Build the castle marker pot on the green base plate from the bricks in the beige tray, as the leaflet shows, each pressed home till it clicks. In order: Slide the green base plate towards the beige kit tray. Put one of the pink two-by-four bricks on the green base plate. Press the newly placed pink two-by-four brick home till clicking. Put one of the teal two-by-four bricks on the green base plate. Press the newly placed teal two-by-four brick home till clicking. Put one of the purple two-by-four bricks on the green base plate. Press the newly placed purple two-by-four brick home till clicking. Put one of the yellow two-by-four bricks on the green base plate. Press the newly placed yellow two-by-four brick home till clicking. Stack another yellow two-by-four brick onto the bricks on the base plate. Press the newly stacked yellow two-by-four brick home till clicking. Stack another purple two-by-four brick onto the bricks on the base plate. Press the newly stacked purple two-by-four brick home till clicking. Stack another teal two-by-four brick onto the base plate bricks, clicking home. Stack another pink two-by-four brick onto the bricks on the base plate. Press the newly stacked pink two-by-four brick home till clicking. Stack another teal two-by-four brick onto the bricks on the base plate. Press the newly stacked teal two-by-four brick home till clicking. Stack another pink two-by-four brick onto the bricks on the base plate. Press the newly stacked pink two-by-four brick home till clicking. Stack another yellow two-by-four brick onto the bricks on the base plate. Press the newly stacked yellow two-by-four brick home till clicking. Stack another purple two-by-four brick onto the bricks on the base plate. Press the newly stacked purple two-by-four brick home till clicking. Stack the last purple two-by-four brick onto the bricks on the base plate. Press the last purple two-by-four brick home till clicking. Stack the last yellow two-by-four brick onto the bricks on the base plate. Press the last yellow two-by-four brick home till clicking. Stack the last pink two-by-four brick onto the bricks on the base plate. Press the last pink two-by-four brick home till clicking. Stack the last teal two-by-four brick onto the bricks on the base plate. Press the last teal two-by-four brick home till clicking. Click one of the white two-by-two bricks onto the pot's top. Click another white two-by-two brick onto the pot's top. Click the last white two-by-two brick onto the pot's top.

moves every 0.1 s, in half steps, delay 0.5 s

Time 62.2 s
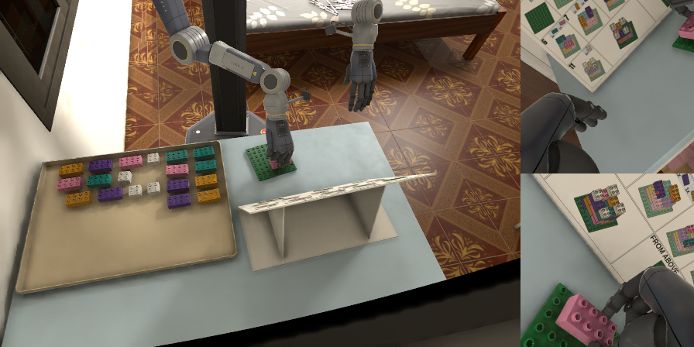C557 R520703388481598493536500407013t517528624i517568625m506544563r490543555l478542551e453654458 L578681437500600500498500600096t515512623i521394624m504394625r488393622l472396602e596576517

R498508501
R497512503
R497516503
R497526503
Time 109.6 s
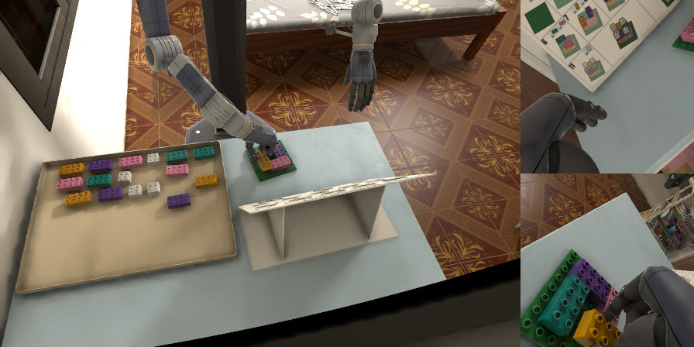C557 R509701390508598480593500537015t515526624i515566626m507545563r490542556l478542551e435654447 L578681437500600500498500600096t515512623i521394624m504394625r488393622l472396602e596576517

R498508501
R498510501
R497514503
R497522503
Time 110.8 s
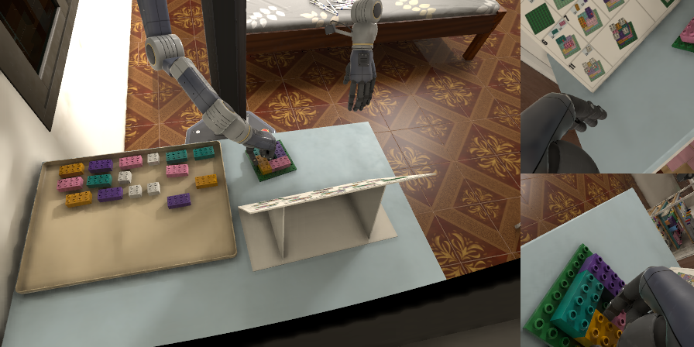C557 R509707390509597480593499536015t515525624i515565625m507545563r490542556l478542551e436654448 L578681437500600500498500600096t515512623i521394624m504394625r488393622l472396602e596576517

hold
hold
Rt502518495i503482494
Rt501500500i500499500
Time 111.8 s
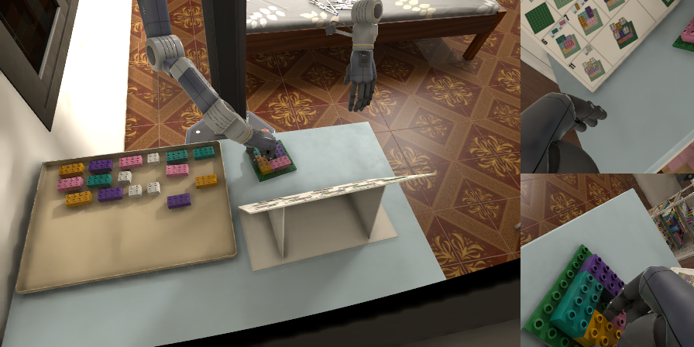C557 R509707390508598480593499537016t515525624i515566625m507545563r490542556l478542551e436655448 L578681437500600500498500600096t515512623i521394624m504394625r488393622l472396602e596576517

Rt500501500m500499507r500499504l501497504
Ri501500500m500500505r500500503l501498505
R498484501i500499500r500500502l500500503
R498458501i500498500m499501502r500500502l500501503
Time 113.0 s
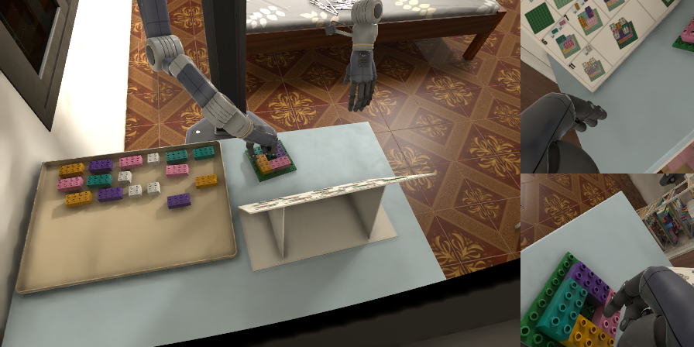C557 R510700390508598484595498531023t515520624i515573625m506544574r490540564l478539559e436654447 L578681437500600500498500600096t515512623i521394624m504394625r488393622l472396602e596576517

R508500494517528496500
R508502494517526496500
R506502492519526495500
R506504492519526495500
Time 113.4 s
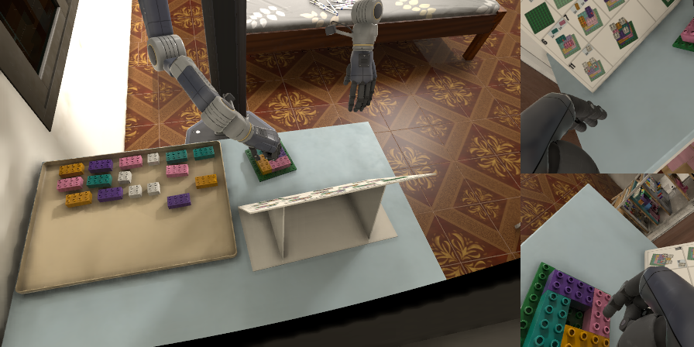C557 R513699388510599497599490511023t515520624i515573625m506543574r490540566l478539559e438653446 L578681437500600500498500600096t515512623i521394624m504394625r488393622l472396602e596576517

R505506493512520495500
R502512499506510498500
R497518503
R497522503
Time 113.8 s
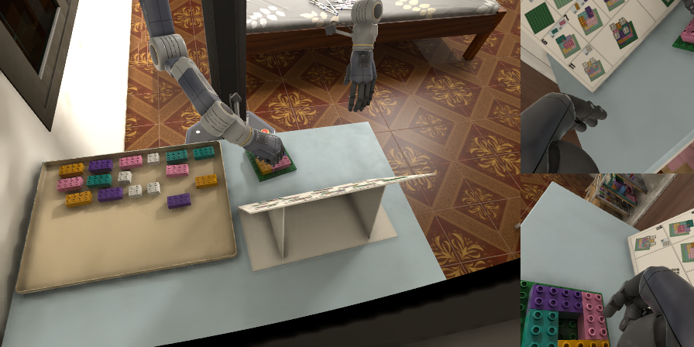C557 R515700387514599509599487489023t515520624i515573625m506543574r490540566l478539559e439652446 L578681437500600500498500600096t515512623i521394624m504394625r488393622l472396602e596576517

R497528503
R497540505t499501500
R498542507t498501501
R498542510t496501501
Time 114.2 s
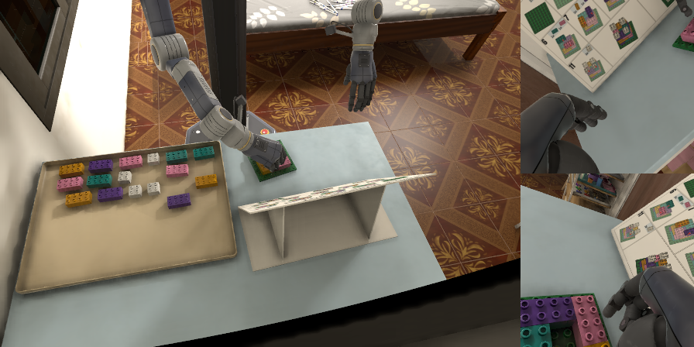C557 R516702386519597516595486474023t515520624i515573625m506543574r490540566l478539559e440652446 L578681437500600500498500600096t515512623i521394624m504394625r488393622l472396602e596576517

R498536510t494501501
R499524511t493501501
R499512511t492500501
R498502510
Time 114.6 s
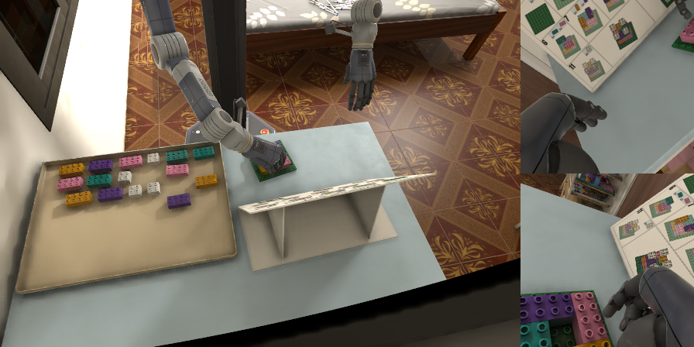C557 R516703385519597516595485473023t518520624i515573625m506543574r490540566l478539559e441651445 L578680437500600500498500600096t515512623i521394624m504394625r488393622l472396602e596576517

R497490505t494500500
R497476503
R484464500497508500500t500500499
R462464495495522507500t503500500
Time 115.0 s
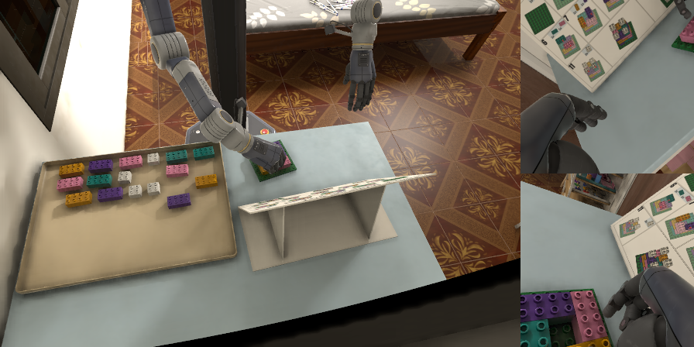C557 R516703385518597516595487473022t518521624i515573625m506543574r490540566l478539559e441651445 L578681437500600500498500600096t515512623i521394624m504394625r488393622l472396602e596576517

R447468492493532511500t504500500
R444476492493534514500
R458484493496528511500
R479492497
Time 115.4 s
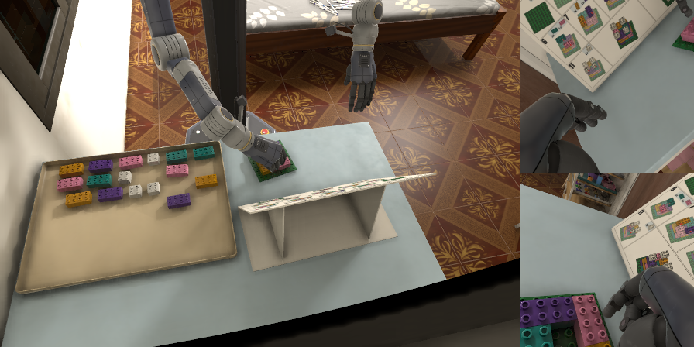C557 R516700385518597517595487473022t511521625i515573625m506543574r490540566l478539559e440652446 L578681437500600501498499600096t515512623i521394624m504394625r488393622l472396602e596576517

R494498499498502501500
hold
hold
R489500499497514505500
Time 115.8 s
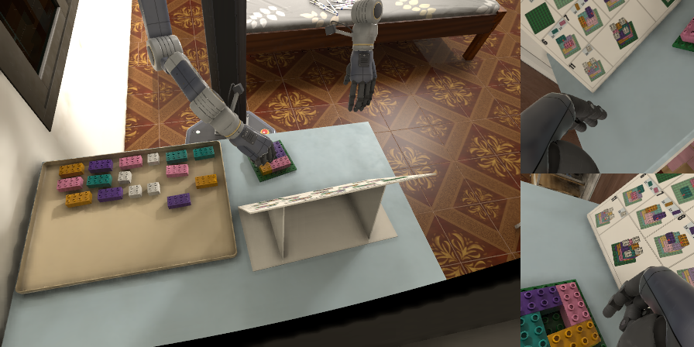C557 R506694384514599509589492454023t514521624i515573625m506543574r490540566l478539559e434658453 L578681437500600500498500600096t515512623i521394624m504394625r488393622l472396602e596576517

R476500496495528512500
R464498494495534512500
R453498487495534512500
R439500483493534514500
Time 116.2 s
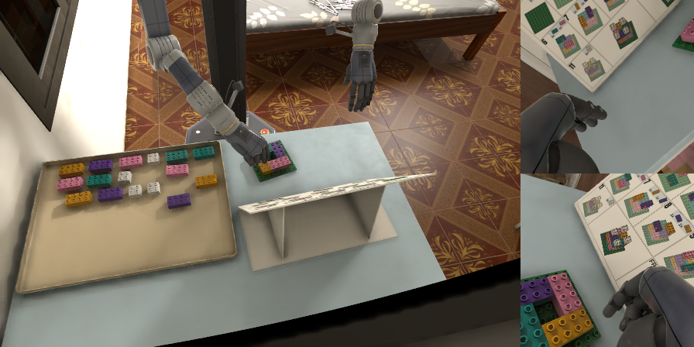C557 R504693383512599507586493449023t515521624i515573625m506543574r490540566l478539559e433659454 L578681437500600501498499600096t515512623i521394624m504394625r488393622l472396602e596576517

R428502479493534514500
R424504478493534514500
R423502476493534514500
R424504478493534514500
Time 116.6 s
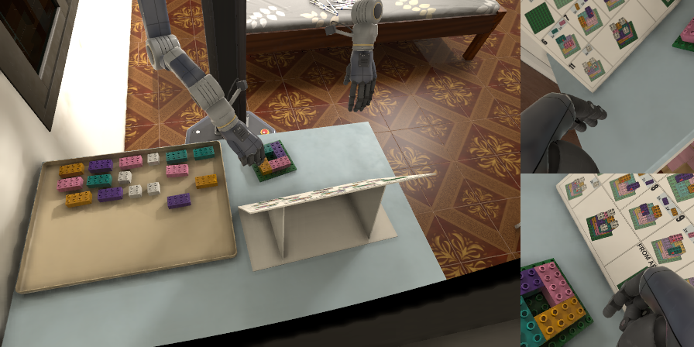C557 R499693382507600503576497436023t515521624i515573625m506543574r490540566l478539559e432661458 L578681437500600500498500600096t515512623i521394624m504394625r488393622l472396602e596576517

R430508478493534514500
R441512482495534512500
R453514487495532512500
R470516492495526512500
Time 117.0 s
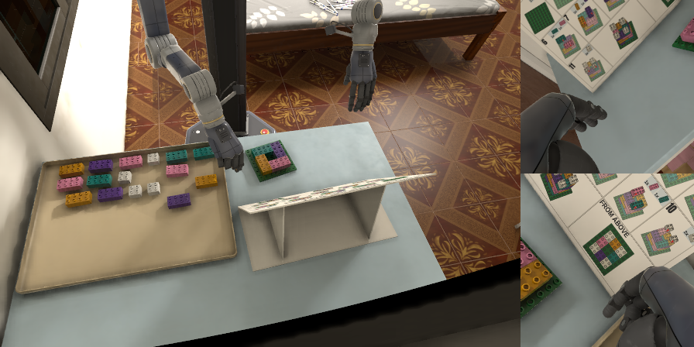C557 R484694377497600498557500418023t515521624i515573625m506543574r490540566l478539559e430663462 L578681437500600500498500600096t515512623i521394624m504394625r488393622l472396602e596576517

R483516496496518508500
R494514499498510504500
R497510503
R497506503
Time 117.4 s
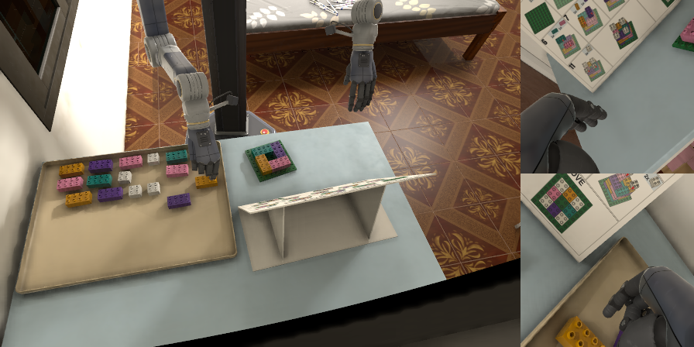C557 R469695372486599496534501406023t515521624i515573625m506543574r490540566l478539559e429664464 L578681437500600500498500600096t515512623i521394624m504394625r488393622l472396602e596576517

R498504501
R498504501
hold
hold
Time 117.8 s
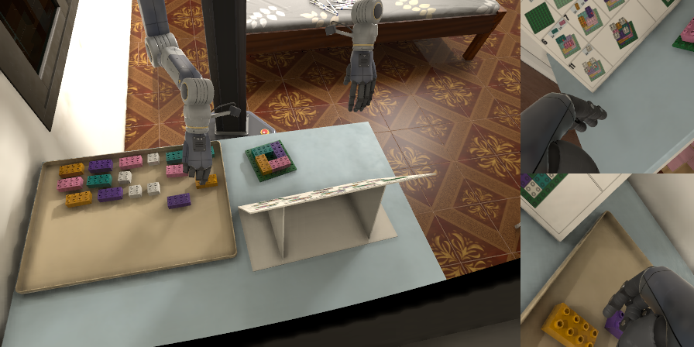C557 R464699371480598496520500402023t515521624i515573625m506543574r490540566l478539559e429664464 L578681437500600500498500600096t515512623i521394624m504394625r488393622l472396602e596576517

hold
R498510501
R497522500
R498526501
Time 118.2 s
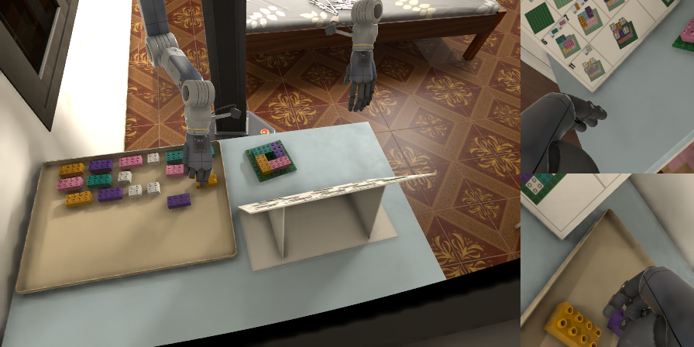C557 R464700371479598496520500402023t515521624i515573625m506543574r490540566l478539559e429664465 L578681437500600500498500600096t515512623i521394624m504394625r488393622l472396602e596576517

R497522503
R498516501
R498510501
R498504501
